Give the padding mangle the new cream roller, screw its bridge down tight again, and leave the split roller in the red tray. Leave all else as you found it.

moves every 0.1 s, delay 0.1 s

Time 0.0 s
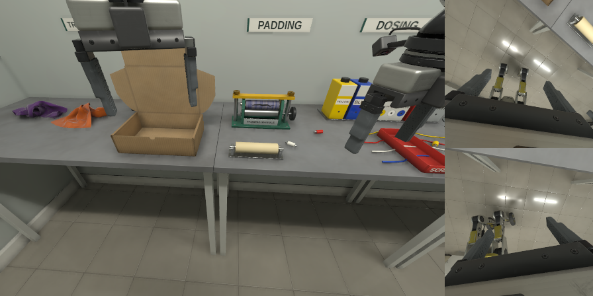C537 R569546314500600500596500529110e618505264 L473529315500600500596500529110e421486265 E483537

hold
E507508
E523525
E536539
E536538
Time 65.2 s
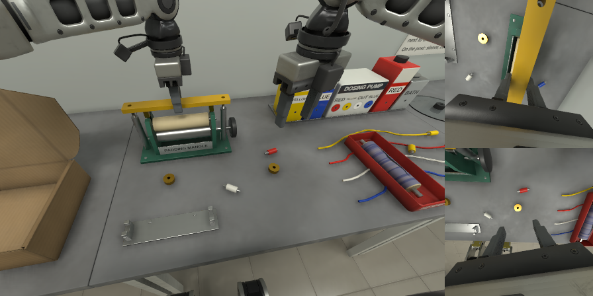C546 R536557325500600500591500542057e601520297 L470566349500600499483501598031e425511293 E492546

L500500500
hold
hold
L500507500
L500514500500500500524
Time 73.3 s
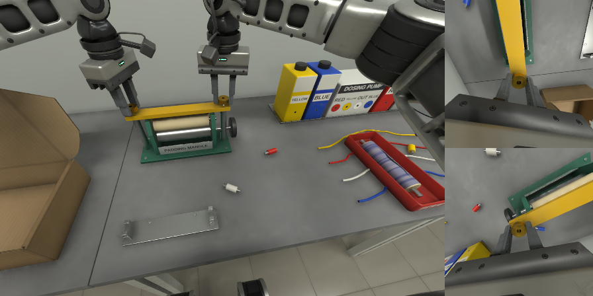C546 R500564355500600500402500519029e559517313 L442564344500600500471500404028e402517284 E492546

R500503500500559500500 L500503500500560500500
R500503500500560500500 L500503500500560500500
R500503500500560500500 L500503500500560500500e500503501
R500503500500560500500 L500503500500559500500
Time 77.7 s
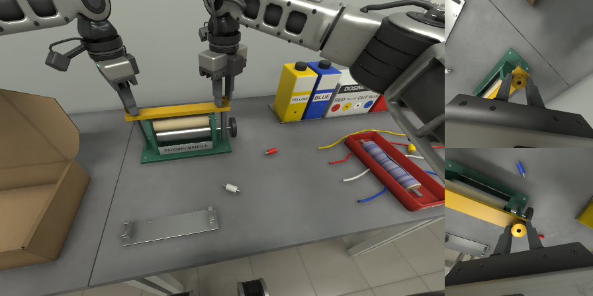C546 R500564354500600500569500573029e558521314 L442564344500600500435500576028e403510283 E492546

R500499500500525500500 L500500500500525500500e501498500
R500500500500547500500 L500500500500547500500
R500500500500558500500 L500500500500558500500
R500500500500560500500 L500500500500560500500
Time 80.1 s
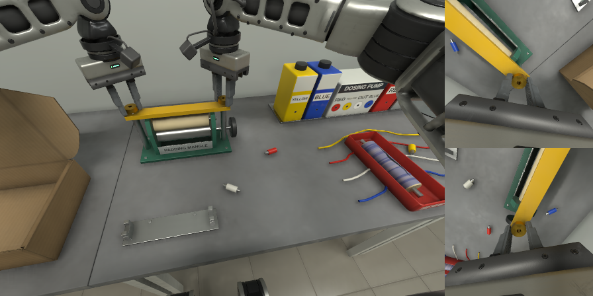C546 R500564354500600500435500576029e559516313 L442564344500600500418500443028e402518284 E492546

R500500499500559500500 L500500499500560500500
R500500500500555500500e500492498 L500500499500556500500
R500500500500535500500 L500500499500535500500
R500500500500513500500 L500500500500513500500
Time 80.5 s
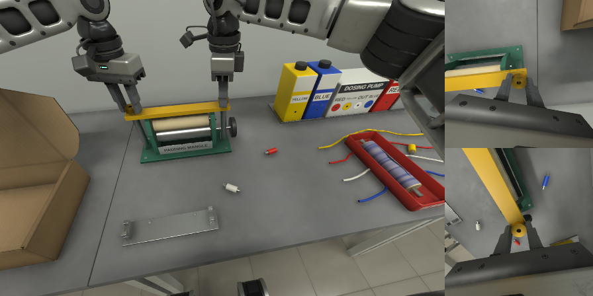C546 R500564354500600500515500599029e558514312 L442564344500600500403500526028e402519284 E492546

hold
hold
R500500500500500500512 L500500499500500500513
hold
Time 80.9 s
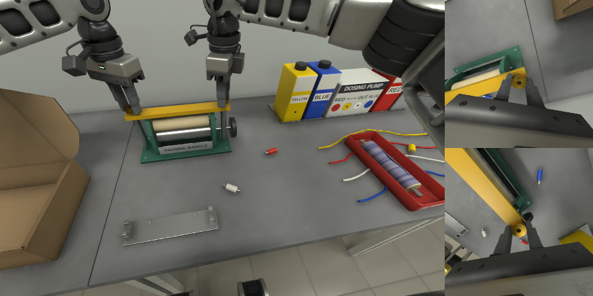C546 R500564354500600500526500596029e558514312 L442564344500600500407500537028e402519285 E492546

L500500500
hold
R500500500500496500500 L500500500500495500500
R500500500500475500500 L500500500500475500500
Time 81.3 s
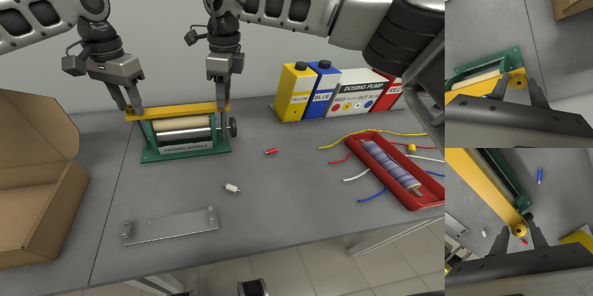C546 R500564354500600500526500596041e558514312 L442564344500600500407500537041e402520285 E492546

R500500500500453500500 L500500500500453500500e501498501
R500500500500443500500 L500500500500443500500
R500500500500441500500 L500500500500441500500e501495500
R500500500500440500500 L500500500500440500500
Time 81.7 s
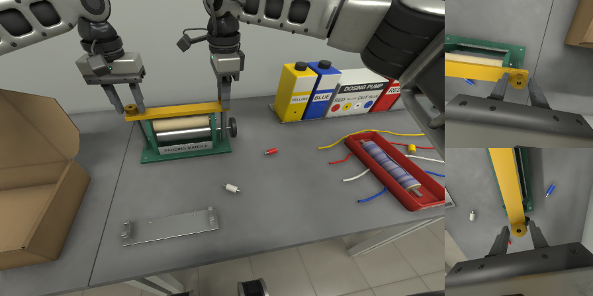C546 R500565354500600500469500595041e558515313 L442565344500600500402500480041e402519285 E492546

R500500500500440500500 L500500500500440500500
R500500500500440500500 L500500500500440500500e500496499
R500500500500440500500 L500500500500440500500
R500500500500441500500 L500499500500440500500
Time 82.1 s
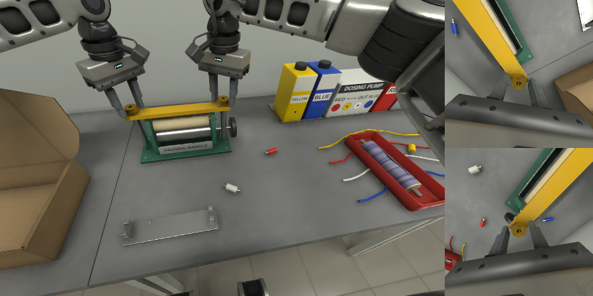C546 R500564354500600500407500536041e558516313 L442565344500600500454500411041e402518284 E492546

R500500500500441500500 L500500500500441500500
R500500500500440500500 L500500500500441500500e500496499
R500500500500440500500 L500500500500440500500
R500500500500440500500 L500500500500440500500
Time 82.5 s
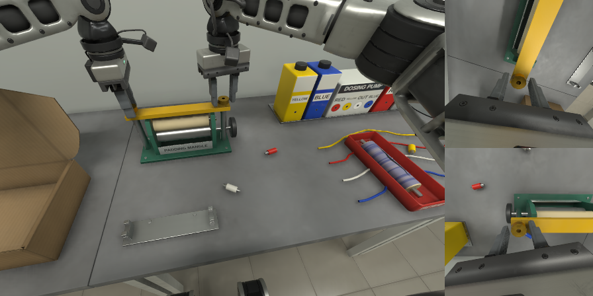C546 R500564354500600500413500450041e558518313 L442565344500600500540500408041e402517284 E492546

R500500500500440500500 L500500500500440500500e501494499
R500500500500440500500 L500500500500440500500
R500500500500441500500 L500499500500440500500
R500500500500441500500 L500500500500441500500
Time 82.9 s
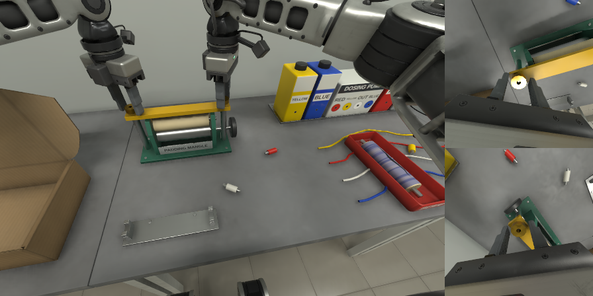C546 R500564354500600500485500401041e558519313 L442564344500600500597500474041e403515284 E492546

R500500500500440500500 L500500500500441500500e501494499
R500500500500440500500 L500500500501440500500
R500500500499440500500 L500500500501440500500
R500500500499440500500 L500501500500440500500
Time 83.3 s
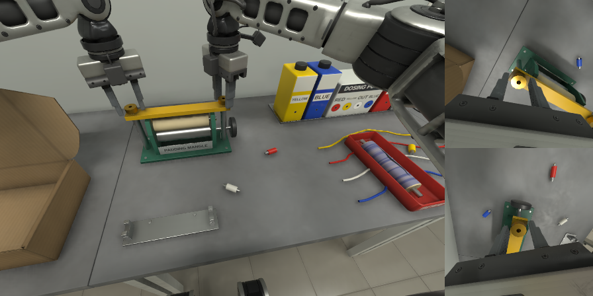C546 R500564354500600500567500426041e559520314 L442564344500600500581500558041e403513284 E492546

R500500500500441500500 L500500500500440500500e501494499
R500500500500441500500 L500500500500440500500
R500500500500440500500 L500499500500441500500
R500500500500440500500 L500500500500441500500e502494499
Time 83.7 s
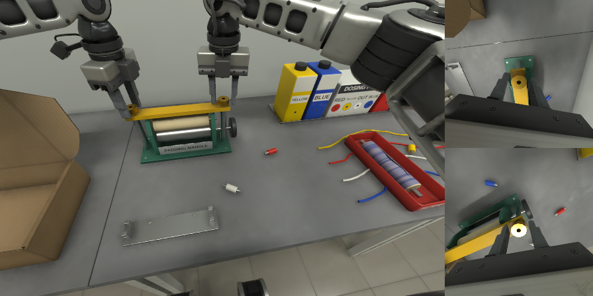C546 R500564354500600500600500505041e558520314 L442565344499600500505500600041e403512283 E492546

R500500500500444500473 L500500500500444500473
R500500500500465500500 L500500500501465500500
R500500500500487500500 L500500500500487500500
hold
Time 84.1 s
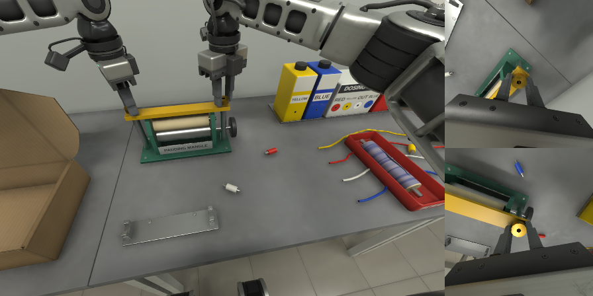C546 R500564354500600500570500571029e558521314 L442564344500600500437500577028e404510283 E492546

R500500500500504500500 L500500499500504500500
R500500500500525500500 L500500499500525500500
R500500500500548500500 L500500499500548500500e498504500
R500500500500558500500 L500501500500558500500
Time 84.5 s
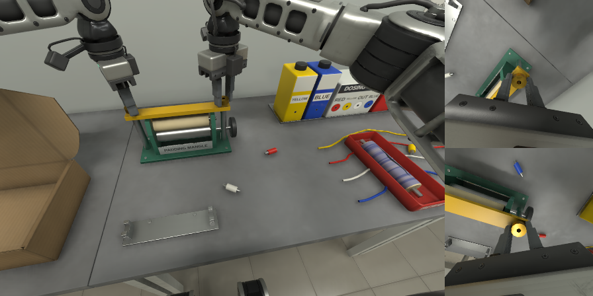C546 R500564354500600500579500562029e558521314 L442564344500600500447500585028e403510283 E492546

R500500500500559500500 L500501500500560500500e499503500
R500500500500560500500 L500501500500560500500
R500500500500560500500 L500501500500560500500
R500500500500560500500 L500501500500560500500
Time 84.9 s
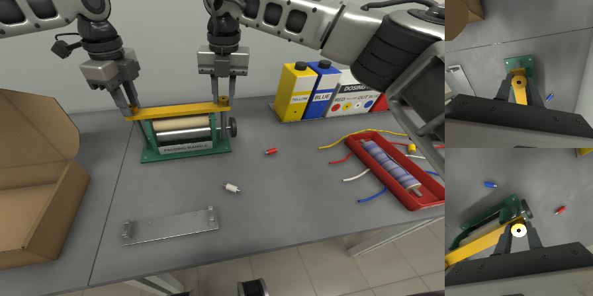C546 R500564354500600500598500479029e558520314 L442564344500600500531500595028e403512283 E492546

R500500500500560500500 L500501500500560500500e500502501
R500500500500560500500 L500501500500560500500
R500500500500560500500 L500501500500560500500
R500500500500559500500e501495499 L500501500500560500500
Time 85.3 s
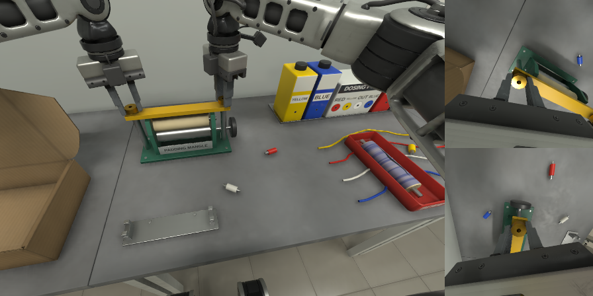C546 R500564355500600500545500411029e558520314 L442564344500600500594500535028e402514284 E492546

R500500500500559500500 L500501500500560500500
R500500500500560500500 L500501500500560500500e501502502
R500500500500560500500 L501501500500560500500
R500500500500560500500 L501501500500560501500
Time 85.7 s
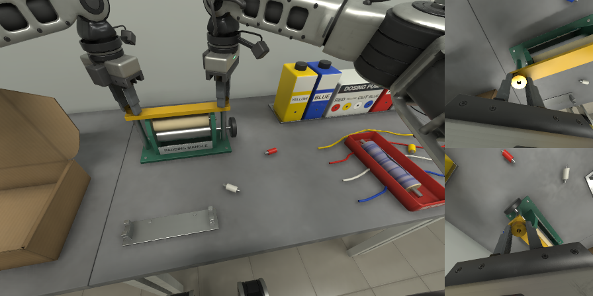C546 R500564355500600500459500409029e559518313 L442564344500600500586500449028e402516284 E492546

R500500499500560500500 L501501500500560501500e501502501
R500500499500560500500 L501501500500560500500
R500500499500560500500 L501501500500560500500
R500500499500560500500 L501501500500559500500e500501500
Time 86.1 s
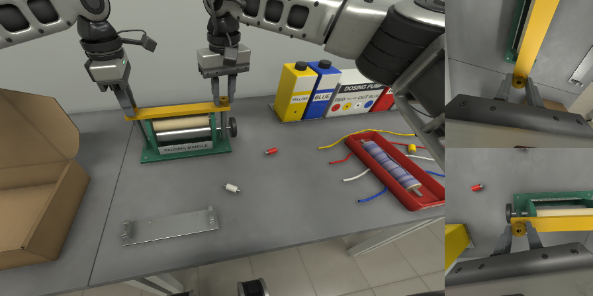C546 R500564354500600500403500475029e559518313 L442564344500600500515500401028e402517284 E492546

R500500499500559500500 L501501500500560500500
R500500499500559500500 L501501500500560500500
R500500499500560500500 L501501500500560500500
R500501499500560500500 L501501499500560500500e500502501
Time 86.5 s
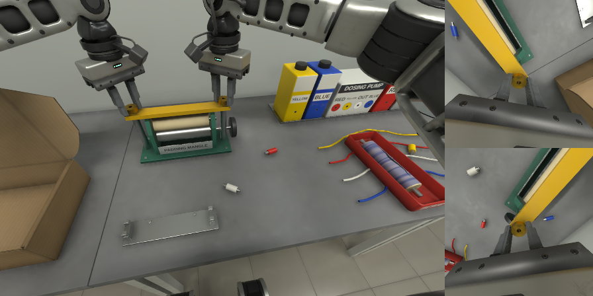C546 R500564354500600500419500559029e559517313 L442564344500600500432500426028e402518284 E492546

R500501499500560500500 L501501499500560500500
R500501500500560500500 L501501499500560500500
R500501500500556500500 L500501499500556500500e499501499
R500500500500535500500e501495498 L500501499500535500500
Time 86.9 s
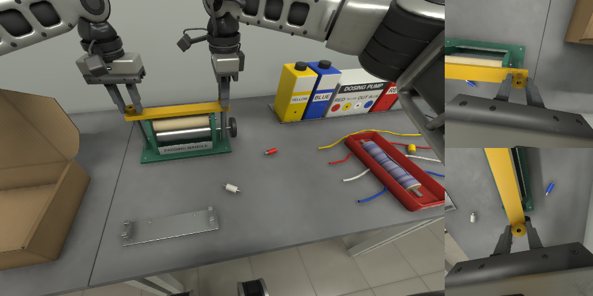C546 R500565354500600500496500600029e558516313 L442565344500600500400500506028e402520285 E492546

L500501499500513500500
R500500500500502500500
hold
hold
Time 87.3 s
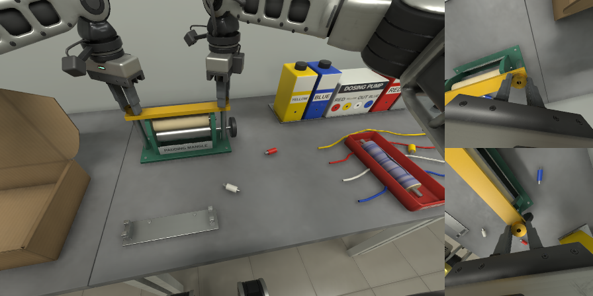C546 R500564354500600500526500596029e558514313 L442565344500600500407500537028e402519284 E492546

R500500500500500500512 L500501499500499500513
hold
hold
hold
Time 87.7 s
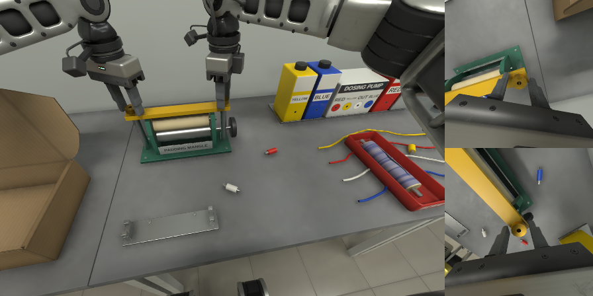C546 R500564354500600500527500596041e558514313 L442565344500600500407500537041e402519284 E492546

R500500500500496500500 L500499500500496500500
R500500500500475500500 L500499500500475500500
R500501500500452500500 L500500501500453500500
R500501500500442500500 L500500501500442500500
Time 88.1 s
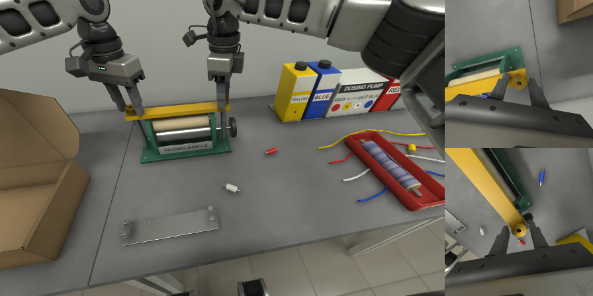C546 R500564354500600500512500599041e558514313 L442565344500600500402500522041e402519284 E492546

R500500500500440500500 L500500500500440500500e501497501
R500499500500440501500 L500500500500440500500
R500500500500440501500 L500500500500440500500e501495500
R500500500500440500500 L500500500500440500500
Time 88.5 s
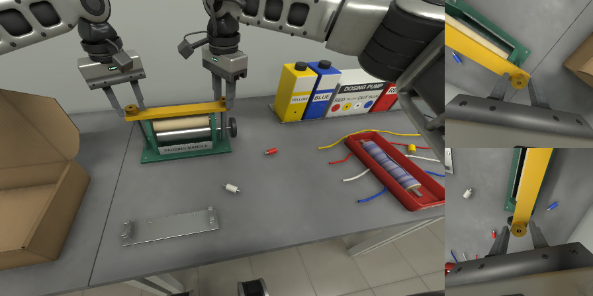C546 R500565354500600500431500572041e559516313 L442565344500600500420500439041e402519284 E492546

R500500500500440500500 L500499500500440500500
R500500500500440500500 L500500500500440500500e501496500
R500500500501440500500 L500501500500440500500
R500500500501440500500 L500500500500440500500
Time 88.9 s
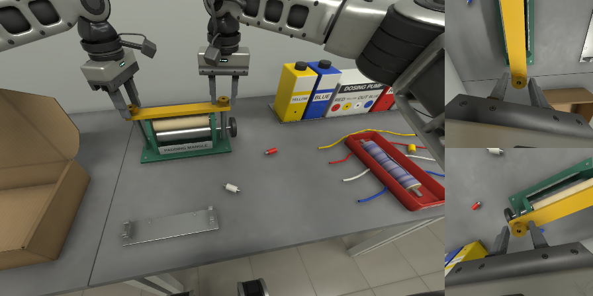C546 R500565354500600499400500491041e559518313 L442565344500600500498500400041e402517284 E492546

R500500500500440500500 L500500499500440500500e500496499
R500500500500440500500 L500500500500440500500
R500500500500440500500 L500500500500440500500
R500500500500440500500 L500500500500440500500e500497499
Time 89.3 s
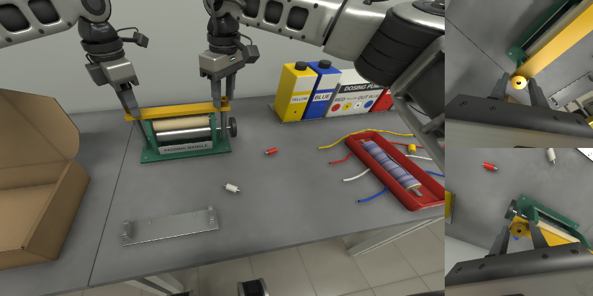C546 R500564354500600500445500417041e559519313 L442565344499600500577501436041e402516284 E492546

R500500500500440500500 L500500500500440500500
R500500500500440500500 L500500500500440500500e500495498
R500500500500440500500 L500500500500440499500
R500500500500440500500 L500499500501440500500
